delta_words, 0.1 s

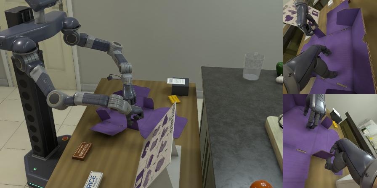R -33 955 1350, 17 99 4, 60 -13 79, 9, tips 17 29 106, 18 63 108, 6 43 74, -10 40 66, -21 40 60. L -85 991 1554, 3 100 0, -16 0 99, 70, tips 15 -4 125, 24 -90 126, 6 -90 125, -10 -40 66, -21 -39 59. Base. Camera 1008, 0 50 87, 100 0 0

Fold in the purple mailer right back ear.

R right 4 down 2 near 1 tipnear 3 ccw 4 close 4t500502500i501495500m500500500l500500500 L left 2 down 15 away 3 tipaway 2 tipleft 1 open 2t500499500i499503500m500491502r500500500l500500500 B500500500
